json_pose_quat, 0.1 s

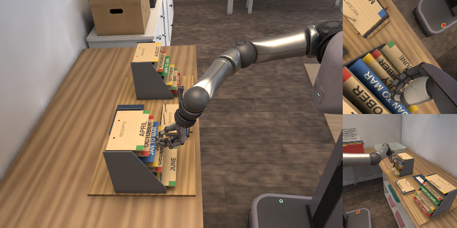R 595 124 920, 89 8 -46, -46 -5 -89, 10, tips 12 28 105, 20 50 105, 6 51 105, -8 33 55. Base. Camera 433 758 1561, 15 -76 -64, -99 -14 -6
{"arm": {"position": [0.595, 0.124, 0.920], "rotation": [0.383, -0.631, 0.575, -0.352], "gripper": 0.010, "thumb": [0.012, 0.028, 0.105], "index": [0.020, 0.050, 0.105], "middle": [0.006, 0.051, 0.105], "ring": [-0.008, 0.033, 0.055]}, "base": [0.000, 0.000, 0.000]}

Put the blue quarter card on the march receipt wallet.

{"arm": {"position": [0.598, 0.126, 0.920], "rotation": [0.381, -0.635, 0.576, -0.347], "thumb": [0.013, 0.028, 0.105], "index": [0.019, 0.050, 0.105], "ring": [-0.008, 0.033, 0.054]}}
